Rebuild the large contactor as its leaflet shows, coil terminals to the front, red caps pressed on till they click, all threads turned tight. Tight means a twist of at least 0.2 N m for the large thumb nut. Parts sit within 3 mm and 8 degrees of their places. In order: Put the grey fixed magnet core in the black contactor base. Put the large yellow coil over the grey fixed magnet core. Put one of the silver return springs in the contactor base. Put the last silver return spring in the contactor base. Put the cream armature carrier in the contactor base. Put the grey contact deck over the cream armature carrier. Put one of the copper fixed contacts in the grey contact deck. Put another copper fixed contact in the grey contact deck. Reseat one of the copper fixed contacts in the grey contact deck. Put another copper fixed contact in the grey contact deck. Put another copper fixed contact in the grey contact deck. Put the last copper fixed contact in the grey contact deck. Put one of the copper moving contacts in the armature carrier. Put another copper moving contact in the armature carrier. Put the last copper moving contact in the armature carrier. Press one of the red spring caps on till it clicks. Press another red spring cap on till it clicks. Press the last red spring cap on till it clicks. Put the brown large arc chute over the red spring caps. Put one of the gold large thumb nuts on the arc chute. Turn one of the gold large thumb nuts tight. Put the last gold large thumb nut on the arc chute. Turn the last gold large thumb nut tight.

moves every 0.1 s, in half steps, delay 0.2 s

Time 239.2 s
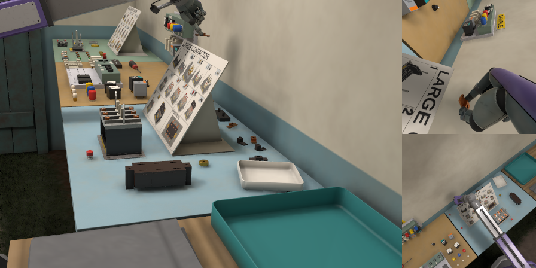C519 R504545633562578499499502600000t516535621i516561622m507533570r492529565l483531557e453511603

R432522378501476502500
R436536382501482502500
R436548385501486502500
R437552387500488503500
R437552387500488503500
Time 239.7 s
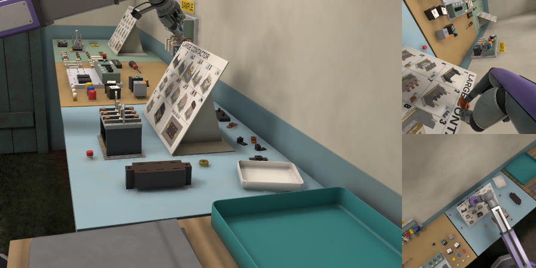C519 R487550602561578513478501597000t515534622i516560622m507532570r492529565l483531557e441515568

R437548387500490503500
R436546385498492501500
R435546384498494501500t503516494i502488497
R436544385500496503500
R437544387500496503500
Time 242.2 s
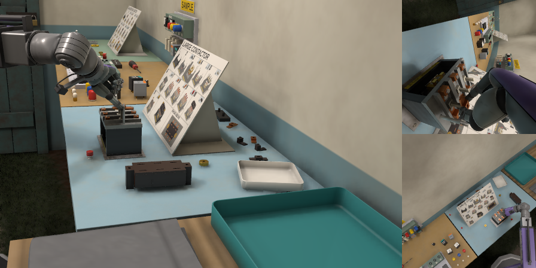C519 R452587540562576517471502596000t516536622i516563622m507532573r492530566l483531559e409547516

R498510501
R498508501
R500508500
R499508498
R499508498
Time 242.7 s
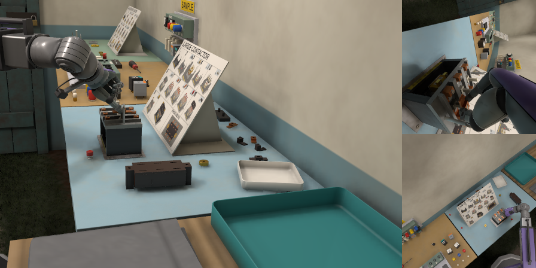C519 R452590540562576517470502596000t515535622i516562622m507532573r492529567l483531559e409549516

R497508500
R498508501t501508497
hold
R499502498
hold
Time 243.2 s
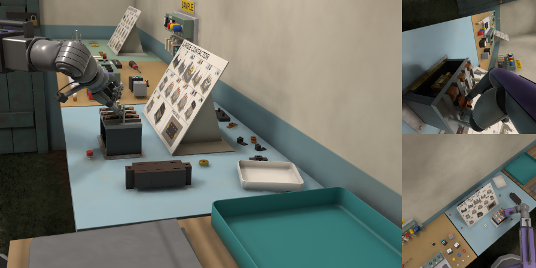C519 R452592540562576517471502596000t515535622i516561622m507532573r492529567l483531559e409551516

hold
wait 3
R498500501
hold
hold
hold
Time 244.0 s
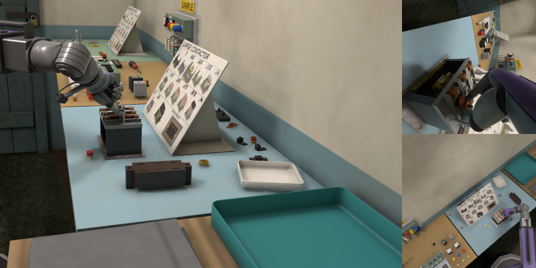C519 R452592540562577517471502596000t515535622i516562622m507532573r492529567l483531559e409551516

Rt501504499i500497500l500500501
Rt500499500i500499500r500500501l501500500
Ri500501500r501500500l501500500
Rr500500499l501500500
Rt500500499i500501500r500500499
Rt500499500i500502500
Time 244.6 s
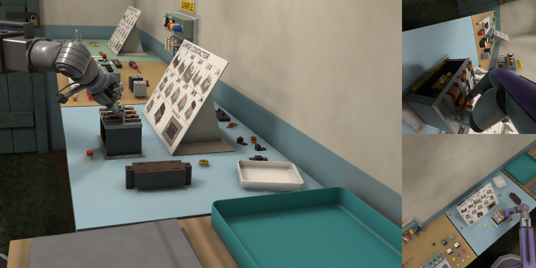C519 R452592540562577517470502596000t515533622i516562622m507532573r492529567l483531559e409551516

Rt500496500i499504501
Rm500500501r499500500l500500501
Rm500501503r499500504l500500506
Rr500500506l500500505
Rm499503510r500500506
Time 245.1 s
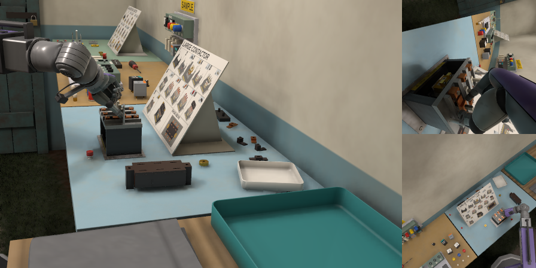C519 R452592540562577517470502596005t515530622i515566623m507533574r492529567l483531559e409551516

Ri500499500r500500504l500500505
Rr499502505l500502507
Rm500501504
hold
R500494500
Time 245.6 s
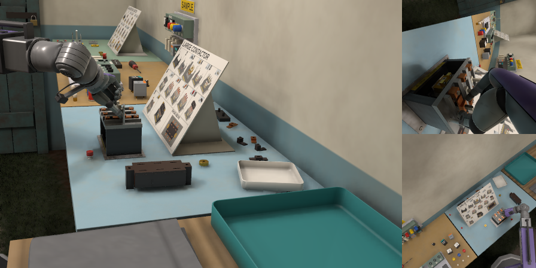C519 R452592540562577517470502596007t515529622i515566623m506536585r491531578l482532569e409551516

R500472500
R500446500l500500501
R500424500
R497418500
R477444503
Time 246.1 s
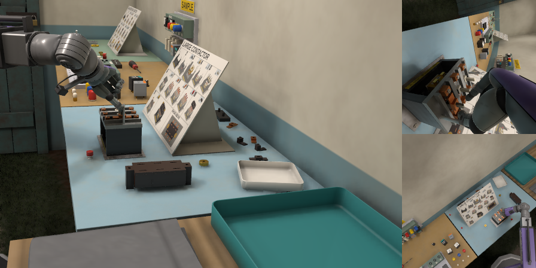C519 R452583540562577517470503596007t515529622i515566623m506536586r491532578l482532570e409544516

R454476506
R459494506
hold
R497500500
hold
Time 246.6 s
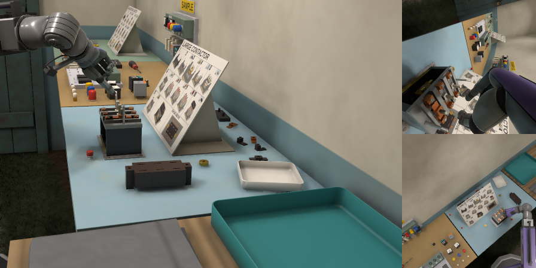C519 R446576541562576517471503596007t515529622i515566623m506536586r491532578l482532570e403538518

hold
B502499500
B507494500
B515487500
B523480500
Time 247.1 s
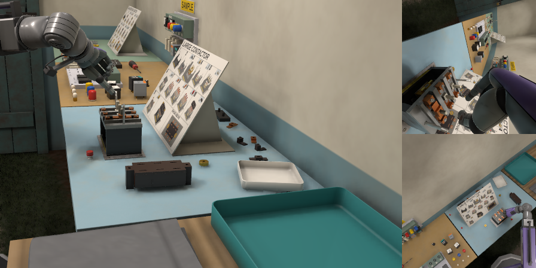C519 R446576541562576517471503596007t515529622i515566623m506536586r491532578l482532570e404538516

B530474500
B537468500
B542463500
B546459501
B549458501
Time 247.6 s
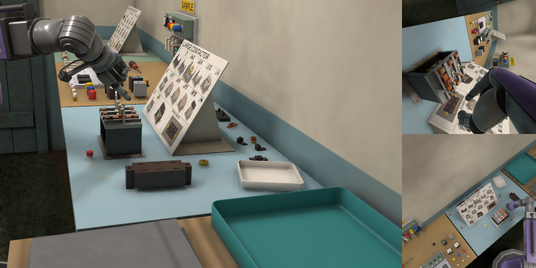C519 R462576524562576517471503596007t515529622i515566623m506536586r491532578l482532570e420538500

B552456500
B551455500
B549456500
B548458500
B545462500
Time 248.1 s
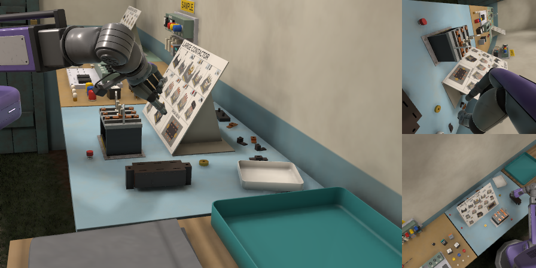C519 R487576498562577517470502595007t515529622i515566623m506536586r491532578l482532570e445538474

B540465500
B533471500
B526477501
B519483501
B511490500
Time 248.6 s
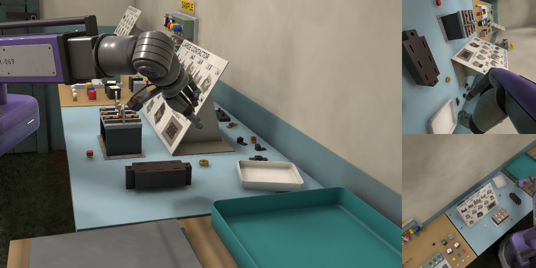C519 R506576479562577518470502595007t515529622i515566623m506536586r491532578l482532570e463538456

hold
hold
hold
hold
R500510500500486500500t500499500i500501500
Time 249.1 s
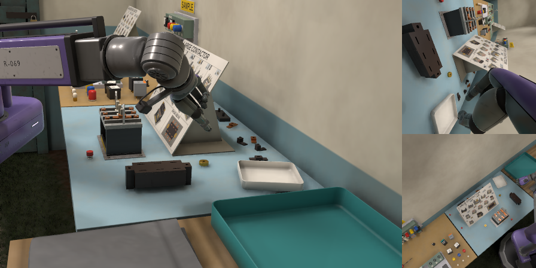C519 R508576477562576517470502595007t515529622i515566623m506536586r491532578l482532570e466538453

R502524503497470500500t500497500i500504500
R511540517494454499500t500497500
R521552537494446499500
R533558565494444499500
R543556588496450501500
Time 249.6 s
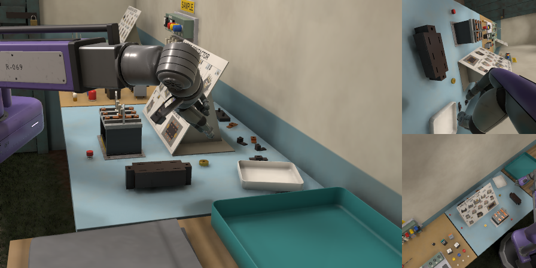C519 R509582479557577529450505586011t515526622i515569623m506536586r491532578l482532570e472541452

R547550603497460500500
R549544609497468500500
R546538608499476498500
R548532610499482498500
R549530609499486498500
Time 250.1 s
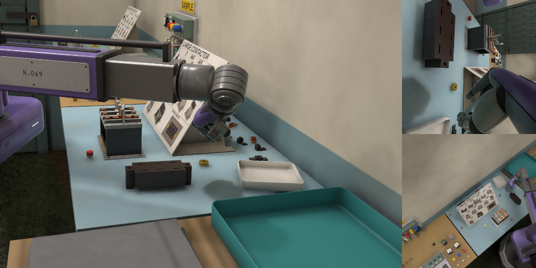C519 R521596506542578546421507561012t515526622i515569623m506536586r491532578l482532570e499553473

R549528609499488498500
R548526610500490497500
R548524610502492499500
R548524610502494499500
R549524611502496499500
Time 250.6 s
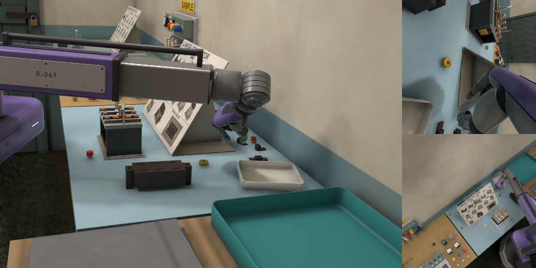C519 R533604534538578550415509551012t515526622i515570623m506536586r491532578l482532570e515559497

R549520611502496499500
R548518610
R547518606
R542516596502500499500
R533514575
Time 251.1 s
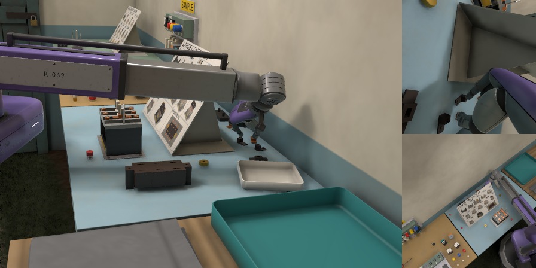C519 R546610562536578551413508548012t515526622i515570623m506536586r491532578l482532570e528564521

R525510554
R512504526
R503498508
R499496498
hold
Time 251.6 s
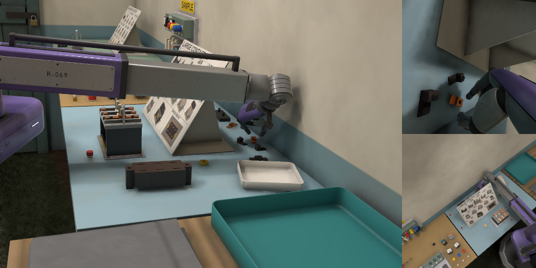C519 R551613574536578551413508548012t515526622i515570623m506536586r491532578l482532570e534567532

hold
hold
hold
R499496496
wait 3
R494506499499500498500
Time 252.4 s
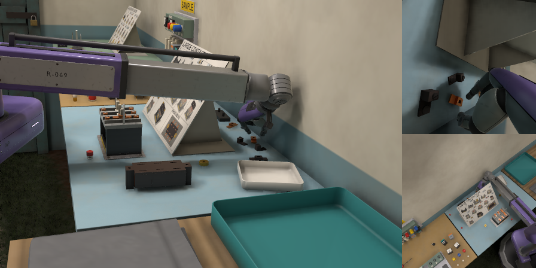C519 R551613574536578552413509548012t515526622i515570623m506536586r491532578l482532570e534567532

R491516502
R491520502
R496518501t500502500
R499512498t500506500i500497500
R499504498
Rt500505500i500497500
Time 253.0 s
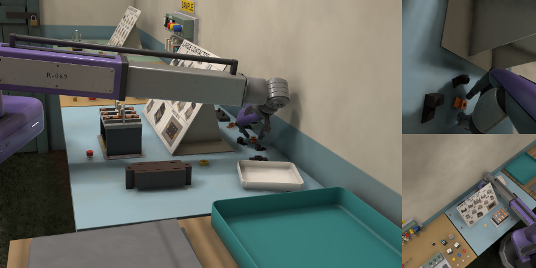C519 R550617574537578551413509548011t515527622i515569623m506536586r491532578l482532570e533570532

Rt500504500i501495499
Rt500504500i501495499
Rt500504500
Rt500502499i500501500
Rt501507497i501495499m500499498r500499497l501500499
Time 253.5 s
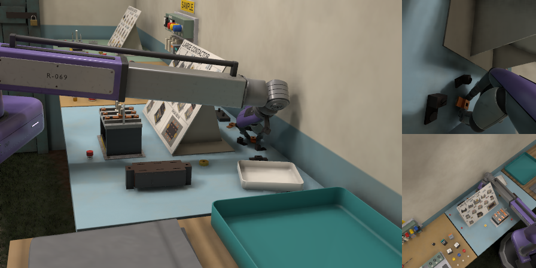C519 R550617574536578551413509548002t515533622i516565622m506536586r491532578l482532570e533571532

Rt501512495i501489498m500498496r501499496l501499496
Rt501512495i502487497m500498496l502499496
Rt500508497i501490498m500498496r500499496l502499496
Rt500503499i501495499m500498496r500499496l502500496
Rt500501500i501497500m500499496r500499496l501499496
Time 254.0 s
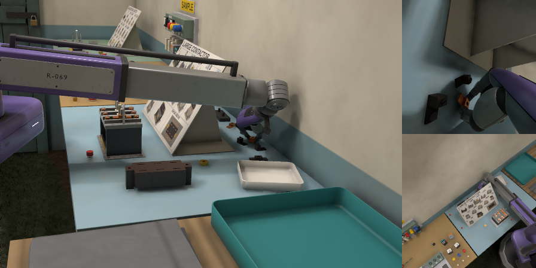C519 R550617574536578551413509548000t516537620i516564622m506534583r492531575l483531566e533571532

Rm500499496r500499496
Rt500503499m500499496r500499496l500500498
R499488498t500506499i501494499m500500497r500499496
R499470498m500500497r500500496l500501499
R496444498i500494499
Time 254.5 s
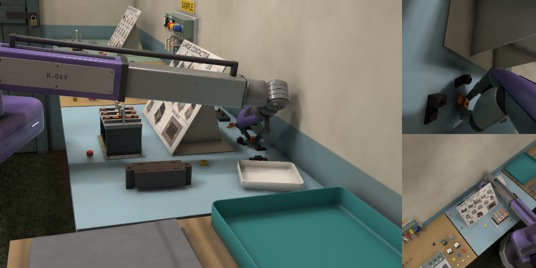C519 R550617574536578551413509548000t516536621i516564623m506532577r492529570l484530561e533570532

R489416496i500493499
R484394492t500506498r500500497
R480380490t500507498i501494499
R477374490t500509497i501493498m500500499
R471370489t500510496i501491498m500500497r500500497l500500499
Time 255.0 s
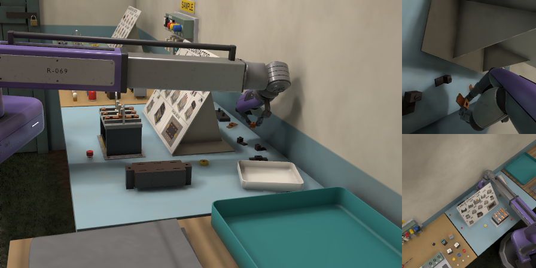C519 R549600573537578551413510548000t516536622i516563622m507532574r492529568l483531559e531552531

R470372488t501511496i502489497
R469372486500500500500t501512496i502487497m500500497r500500496
R465376484t501513495i502485496l501500499
R456380483
R443388476m500500499
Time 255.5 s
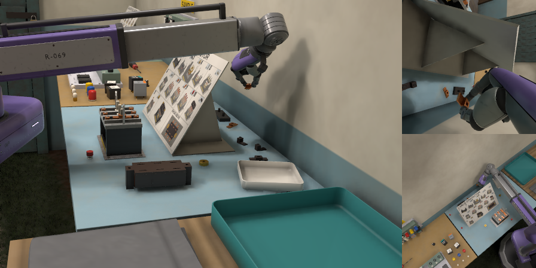C519 R543571571537578551413510548000t516537621i516563622m507533572r492529565l483531558e525530529

R428402470
R409430462
R394462456
R390500454
R397536456
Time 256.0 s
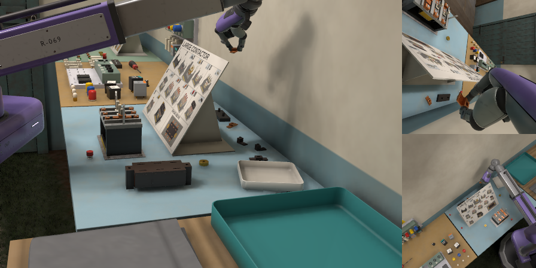C519 R525545564537578551413510549000t516537621i516563622m507533570r492529564l483531557e506508522

R411568460
R425594465
R435606469
R441608473
R449596477
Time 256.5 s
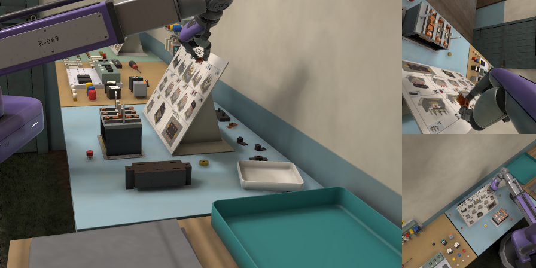C519 R503559554537577551413510549000t516537621i516563622m507533570r492529564l483531557e484524513

R457580480
R471552485
R485522491
hold
Rt501509497i502490498
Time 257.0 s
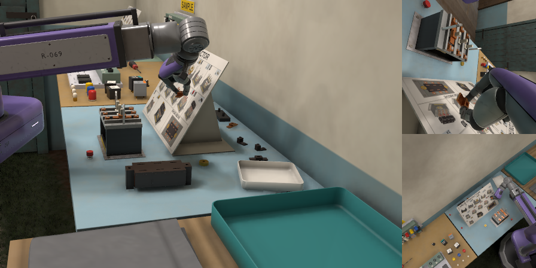C519 R493579550537578551413510548000t516537621i516563622m507533570r492529564l483531557e475538510

Rt500505499i501494499
Rm500500501r499501500l500500502
R499498498m500500502l501500503 B497494500
Rm500500503 B491485500
B484475500
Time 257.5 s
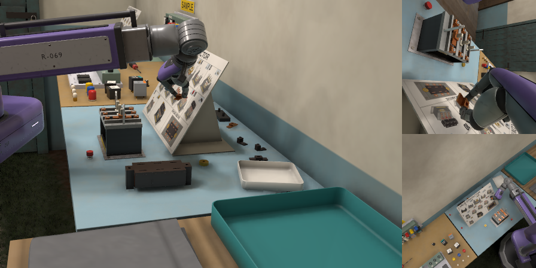C519 R493579550537578551413510548000t515536622i516564622m507533570r492529564l483531557e475539510

B478466500
B473458500
Rt501506498m500500501r500500499l500500502 B469452500
B467448500
B465446500
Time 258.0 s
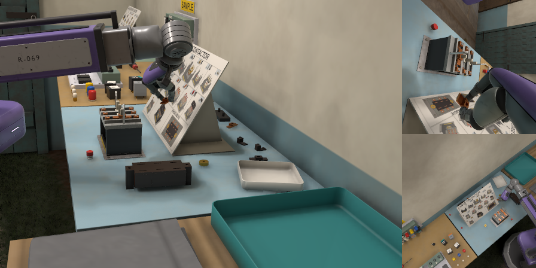C519 R482579536537578551413510548000t515536622i516564622m507533573r492530566l483531558e464539496

B465446500
B467448500
B470452500
B473458501
B478466501
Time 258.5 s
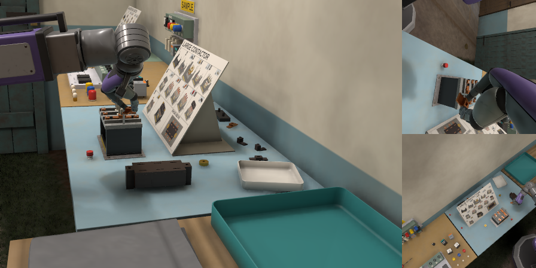C519 R460579506537578551413510548000t516536622i516564622m507533574r492530566l482531559e441539465

B484476500
B491486500
hold
hold
hold
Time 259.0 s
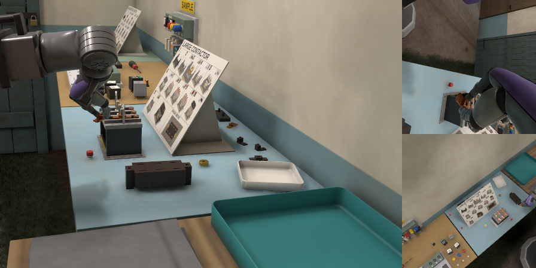C519 R449579493537578551413510548000t516536622i516564622m507533574r492530566l482531559e432539454

hold
R498496520501510502500
R497494548502522503500
R497492581502536503500
R498492601504546505500t500508497i501492498m500500499
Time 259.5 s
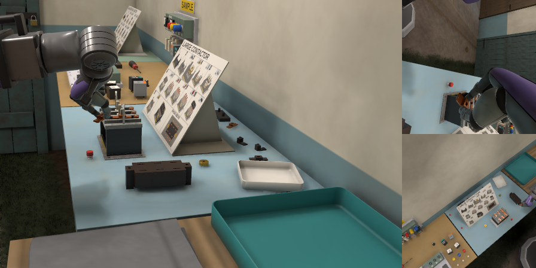C519 R450579496538578549415509552000t516536622i516564622m507533574r492530566l482531559e431539457

R497490616504554505500t500509496i501490498m500500498r500500498l501500500
R496490625506558505500t500511496i501489498m500500497l501500499
R497488629508560504500t501512495i502487497r500500497
R497492626508558504500t501513495i502486496m500500498l501500499
R495506618508554501500i502485496
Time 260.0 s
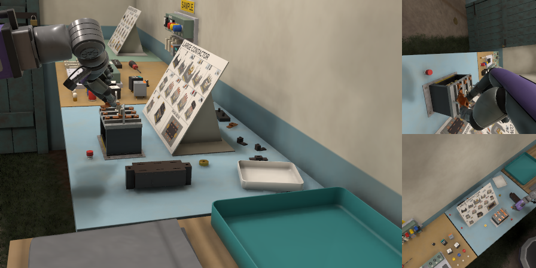C519 R450578523552580532443504582000t516537622i516563622m507533572r492529565l483531558e418538480

R495522608508550501500
R496534579507536499500
R498536550506524498500
R497526522
hold
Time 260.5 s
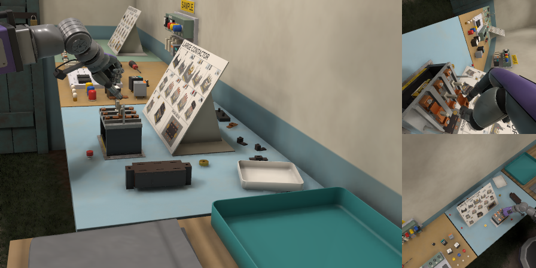C519 R450582548559580513480499598000t516537622i516563622m507533570r493529564l483531557e409544500

Rt501511496i502488497m500500499l501500500
Rt500507498i501492499
Rt500505498i501494499m500500501l501500501
Rm500500502r499500500l501500502
Rm500500503r499500501
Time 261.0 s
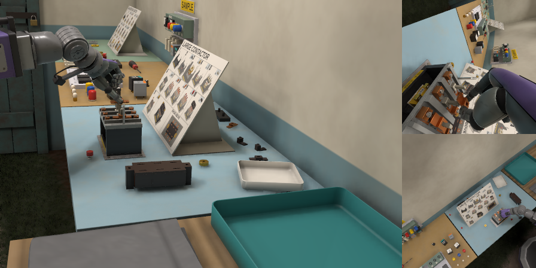C519 R450585550560579512483498598000t516537622i516563622m507533570r493529564l483530557e408545501

R500500497t500507498l501501503
hold
hold
hold
R500498500500500503500
R500500500496500505500
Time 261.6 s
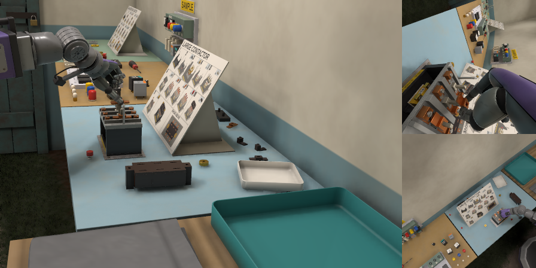C519 R450585550560579512483498598000t515536622i516563622m507533573r492529566l483531559e408546501

R500502500495500504500
R499506498497500502500
R499508498
R499508498
R499508498
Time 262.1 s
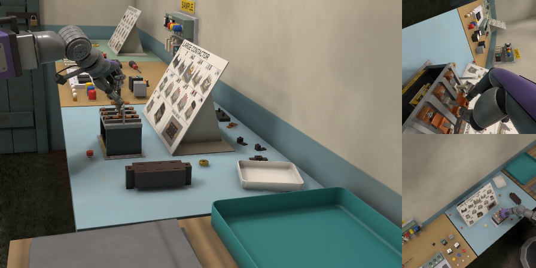C519 R450586550558581510483500598000t515536622i516563622m507533573r492529566l483531559e409546502

R499508498
R499508498
R499508498
R499508498
R500508497
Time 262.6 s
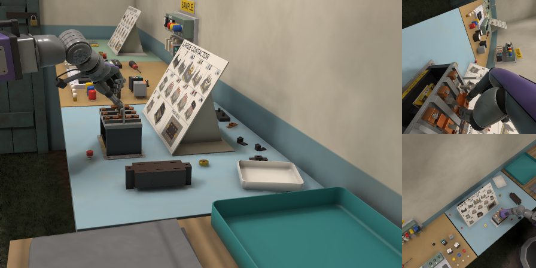C519 R450589550558581510483500598000t515536622i516563622m507533573r492529566l483531559e409548502

R500508497
R499508498
R499506498
hold
hold
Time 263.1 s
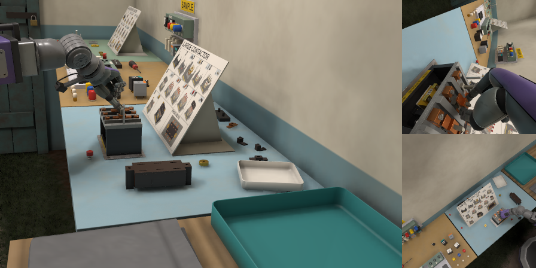C519 R450591550558581510483500598000t515536622i516563622m507533573r492529566l483531559e409549502

Rt501507497i500495499m500500501r500500499l501500501
hold
Rt501506498i500496499
Rt500502500i500499500r499500500l500500501
Rt500500501i500501500m500500499r499500500l500501500
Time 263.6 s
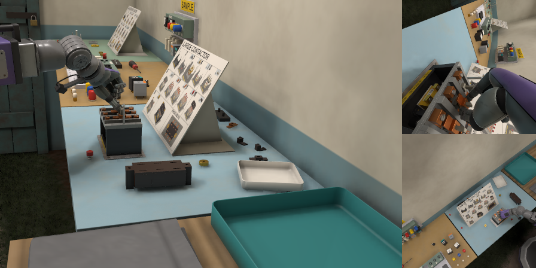C519 R450592550558581510483500598000t516536622i516563622m507533574r492530566l483531559e409550502

Rt500499500r500500499l500501500
Ri500501500r500500499l501500500
Rt500499499i500501500
Rt500497500i500503501
Rt500496500m500500501r500500501
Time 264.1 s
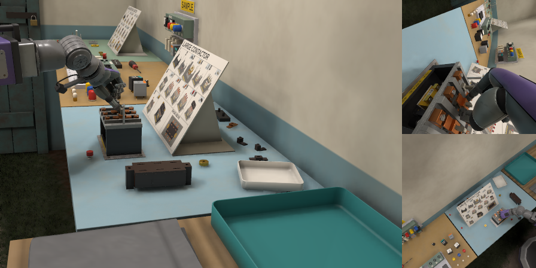C519 R450592550558581510483500598000t515534622i516564623m507533573r492530566l482531559e409550502

Rt500496500i500501500m500501507r500500505l500501504
Rm500502506r500500506l500501508
Rm500502506r500500506l500501506
Rm500503505r499500505l500501504
R498500501m499502507r499501503l500501502
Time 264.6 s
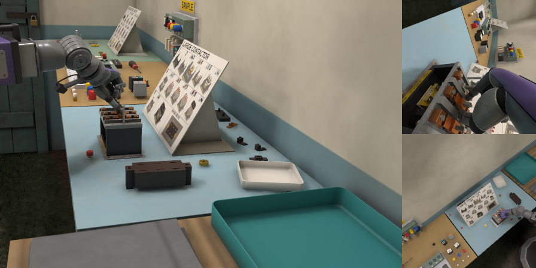C519 R450592550558581510483500598005t515530622i516566623m507534579r492530572l482531564e409550502

Rr500501503l500501502
Rr500501502l500500502
Rm500500502r500501502l500500502
Rl500500503
hold
R500492497
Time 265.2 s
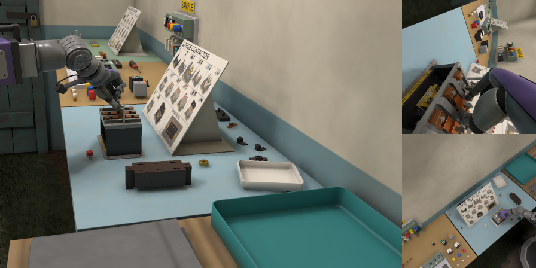C519 R450592550558581510483500598007t515530622i516566623m506536587r491531578l482532569e409550503

R500480497e501482502
R499462498e500464503
R499448498e500450503
R499442498e500446503
R500442497e501446502
R499450498e501452502
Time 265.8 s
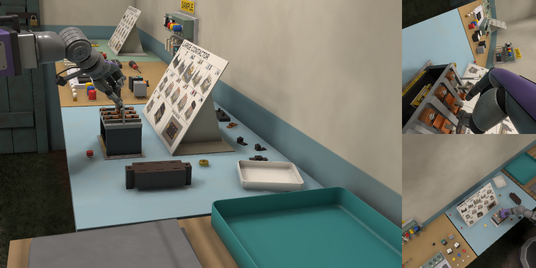C519 R450585550558581510483500598007t515530622i516566623m506536587r491531578l482532570e409543503

R499464498e500464503
hold
hold
hold
hold
